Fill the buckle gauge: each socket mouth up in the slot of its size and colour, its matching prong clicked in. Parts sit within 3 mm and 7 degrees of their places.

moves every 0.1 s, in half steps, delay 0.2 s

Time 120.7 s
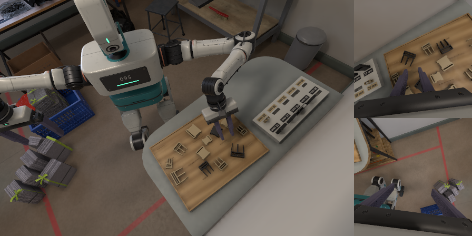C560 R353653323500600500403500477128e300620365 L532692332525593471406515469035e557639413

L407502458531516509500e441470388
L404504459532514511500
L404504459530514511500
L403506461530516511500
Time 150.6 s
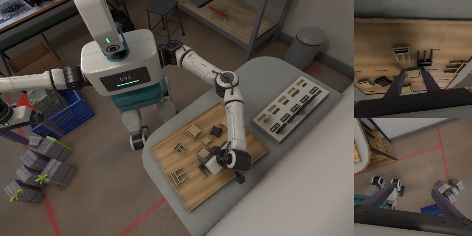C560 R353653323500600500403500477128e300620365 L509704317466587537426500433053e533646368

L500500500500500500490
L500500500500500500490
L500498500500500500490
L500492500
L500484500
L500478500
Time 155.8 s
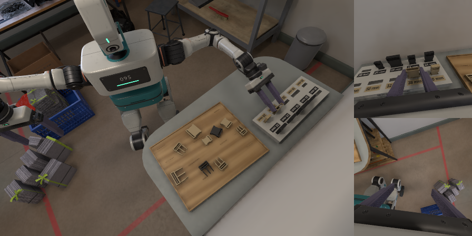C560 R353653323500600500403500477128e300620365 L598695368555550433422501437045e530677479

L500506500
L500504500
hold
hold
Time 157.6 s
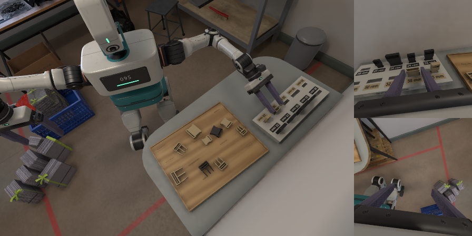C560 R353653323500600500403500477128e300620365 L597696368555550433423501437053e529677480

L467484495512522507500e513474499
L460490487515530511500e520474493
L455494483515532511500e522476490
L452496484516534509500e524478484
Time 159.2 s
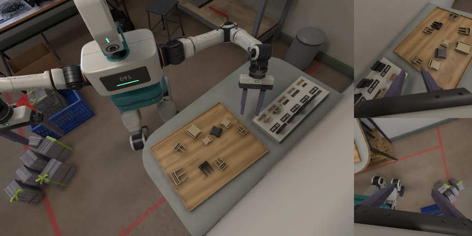C560 R353653323500600500403500477128e300620365 L562690358492585448401501517053e549658462

L453500482518534494500
L453502482517534492500
L455502483517532492500
L455500483517532490500
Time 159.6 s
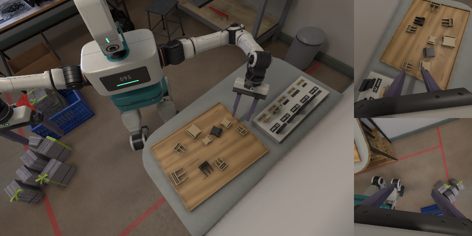C560 R353653323500600500403500477128e300620365 L552690355484592464409501541053e554653450

L453500482515532489500
L453502482514532488500
L455502483514532488500
L455500483514534487500
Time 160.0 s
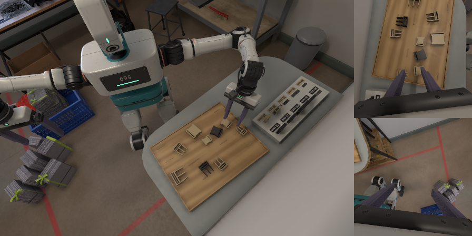C560 R353653323500600500403500477128e300620365 L540690350485597481424501565053e558648436

L453500482513534486500
L453502482511532485500e495478435
L453502482511532485500e492472438
L453502482509532484500e488474436
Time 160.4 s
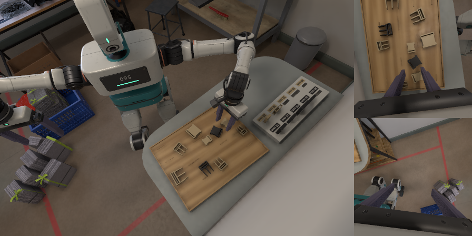C560 R353653323500600500403500477128e300620365 L530691347492600494443501582053e558644421

L452502484507532483500e485480437
L453504482507534483500
L455502483507534483500
L455502483505532483500
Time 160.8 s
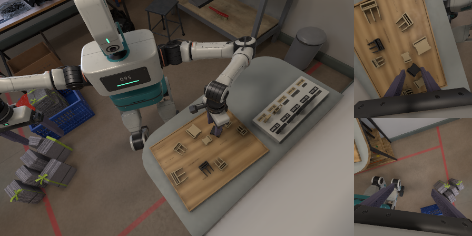C560 R353653323500600500403500477128e300620365 L520691343505600501465501594053e555639407

L453504482503532484500
L453504482503532484500
L453504482501532481500e464468446
L453504482500534480500e460460451
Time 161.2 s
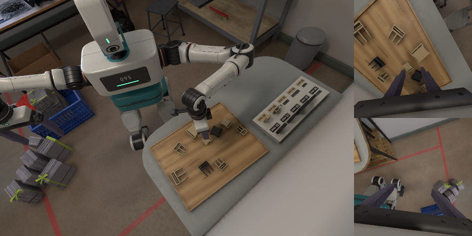C560 R353653323500600500403500477128e300620365 L511692340517599502486500599053e550636393

L453502482499534482500e459464454
L453504482498532484500e457462458
L455506483496532483500e454466459
L455506483494532482500
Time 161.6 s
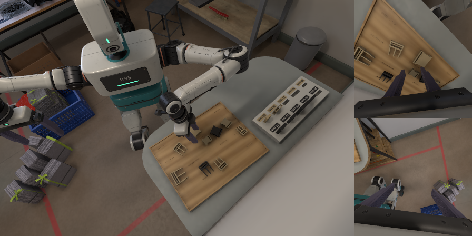C560 R353653323500600500403500477128e300620365 L499693335532595495515500599053e541628382

L455506483494534482500
L455506483494534482500
L455508483492532483500
L455510483491530485500
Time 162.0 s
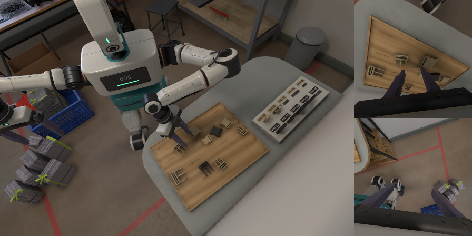C560 R353653323500600500403500477128e300620365 L489694332542589482539500592053e531623373

L462510486492528488500
L470510489493524491500
L479510493494516493500
L489510495495510496500
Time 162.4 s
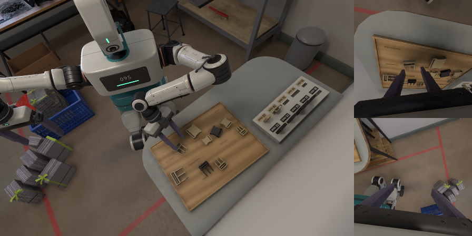C560 R353653323500600500403500477128e300620365 L481696329546582467558500581053e522622366

L496508498
L500504500500502500500
L500500500
hold
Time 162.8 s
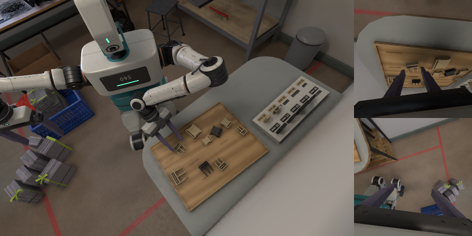C560 R353653323500600500403500477128e300620365 L478698328546580462564500577053e519622364

L500500500
L500510500
L500520500
L500524500
L500522500
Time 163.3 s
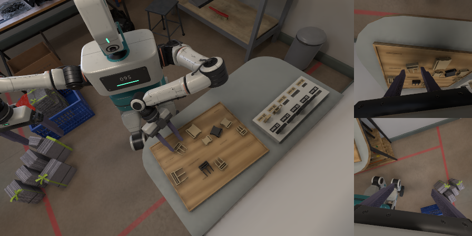C560 R353653323500600500403500477128e300620365 L478699328546580462564500577053e519623363

L500516500
L500508500
L500504500
hold
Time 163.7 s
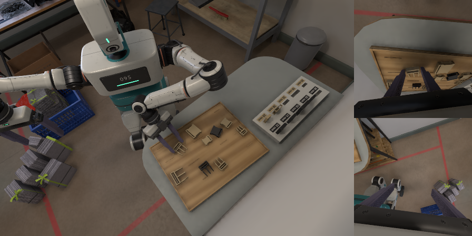C560 R353653323500600500403500477128e300620365 L479703328546580462564500577053e518625362

hold
L500500500500500500460
L500500500500500500460
L500498500500500500460
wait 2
L500500500500500500490
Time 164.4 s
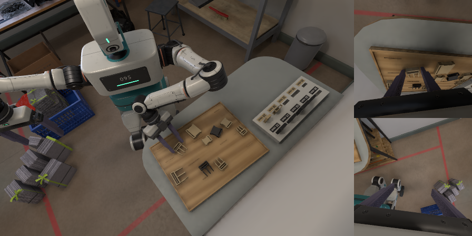C560 R353653323500600500403500477128e300620365 L478704328546580462564500577053e518625362

L500500500500500500490
L500492500500500500490
L500484500
L500480500
L500480500
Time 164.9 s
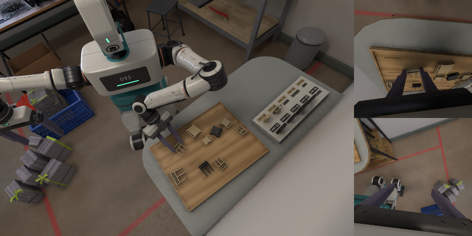C560 R353653323500600500403500477128e300620365 L478703328546580462564500577045e518625362

hold
L500496500
hold
hold
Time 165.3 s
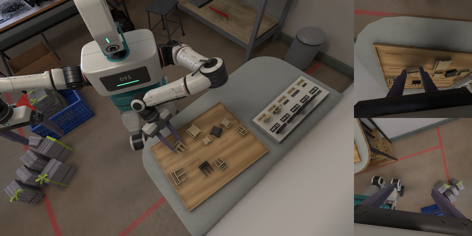C560 R353653323500600500403500477128e300620365 L478699328546580462564500577045e519623363

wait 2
L506494502501494503500
L512490503502488505500
L521486507506484507500
L530486511507478509500
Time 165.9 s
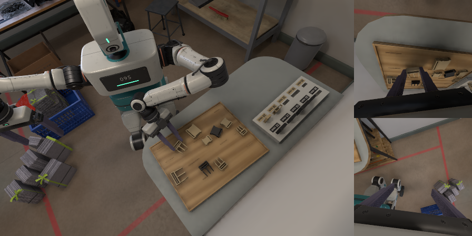C560 R353653323500600500403500477128e300620365 L479698328546581464561500579045e519623363

L538486512508472512500
L544488514509468515500
L548488516506466516500e543500538
L547488518506466516500
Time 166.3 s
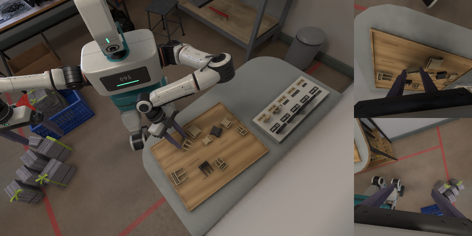C560 R353653323500600500403500477128e300620365 L486695330545586477546500589045e525623368

L547488518506466516500
L548488516504466517500
L548490516502466516500
L548490516502466516500
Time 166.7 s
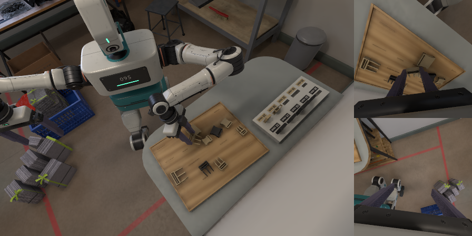C560 R353653323500600500403500477128e300620365 L495693333538592490525500597045e535624376

L548490516501468518500
L547490518499468517500
L547490518499466517500
L548490516497466516500
